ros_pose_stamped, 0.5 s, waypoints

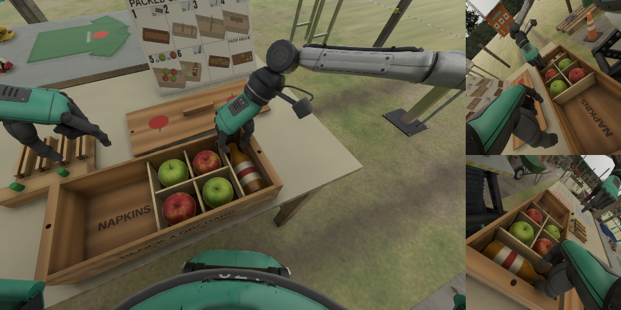R 406 17 85, 2 0 -100, -44 90 -1, 16, tips 16 25 124, 16 67 125, 7 44 65, -10 42 57, -22 41 52. L 318 306 179, -1 0 -100, -44 90 0, 47, tips 16 -4 125, 15 -90 126, 6 -43 75, -10 -40 66, -22 -39 60. Base. Head 3 49. Camera 134 5 453, 55 3 -83, 5 -100 -1
right_pose: {position: {x: 0.4059, y: 0.0172, z: 0.0849}, orientation: {x: -0.224, y: 0.974, z: -0.001, w: 0.008}}
right_gripper: {position: 0.0158}
right_thumb: {thumb_x: 0.0161, thumb_y: 0.0245, thumb_z: 0.1240}
right_index: {index_x: 0.0158, index_y: 0.0668, index_z: 0.1253}
right_middle: {middle_x: 0.0066, middle_y: 0.0439, middle_z: 0.0649}
right_ring: {ring_x: -0.0103, ring_y: 0.0420, ring_z: 0.0572}
right_little: {little_x: -0.0223, little_y: 0.0414, little_z: 0.0522}
left_pose: {position: {x: 0.3184, y: 0.3058, z: 0.1792}, orientation: {x: 0.223, y: -0.975, z: -0.001, w: 0.006}}
left_gripper: {position: 0.0474}
left_thumb: {thumb_x: 0.0156, thumb_y: -0.0040, thumb_z: 0.1246}
left_index: {index_x: 0.0152, index_y: -0.0896, index_z: 0.1256}
left_middle: {middle_x: 0.0061, middle_y: -0.0432, middle_z: 0.0746}
left_ring: {ring_x: -0.0096, ring_y: -0.0402, ring_z: 0.0659}
left_little: {little_x: -0.0215, little_y: -0.0389, little_z: 0.0596}
base: {forward: 0.0000, left: 0.0000, turn_left: 0.000}
head: {pan: 0.051, tilt: 0.849}

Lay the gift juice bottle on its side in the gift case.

right_pose: {position: {x: 0.4068, y: 0.0158, z: 0.0982}, orientation: {x: -0.224, y: 0.975, z: -0.001, w: 0.006}}
right_gripper: {position: 0.0000}
right_thumb: {thumb_x: 0.0168, thumb_y: 0.0483, thumb_z: 0.1179}
right_index: {index_x: 0.0181, index_y: 0.0441, index_z: 0.1181}
right_middle: {middle_x: 0.0067, middle_y: 0.0433, middle_z: 0.0682}
right_ring: {ring_x: -0.0102, ring_y: 0.0404, ring_z: 0.0604}
right_little: {little_x: -0.0217, little_y: 0.0402, little_z: 0.0563}
left_pose: {position: {x: 0.3191, y: 0.3054, z: 0.1792}, orientation: {x: 0.223, y: -0.975, z: -0.002, w: 0.006}}
left_gripper: {position: 0.0475}
left_thumb: {thumb_x: 0.0156, thumb_y: -0.0041, thumb_z: 0.1246}
left_index: {index_x: 0.0157, index_y: -0.0888, index_z: 0.1256}
left_middle: {middle_x: 0.0061, middle_y: -0.0433, middle_z: 0.0738}
left_ring: {ring_x: -0.0097, ring_y: -0.0402, ring_z: 0.0656}
left_little: {little_x: -0.0214, little_y: -0.0389, little_z: 0.0597}
base: {forward: 0.0001, left: -0.0001, turn_left: -0.001}
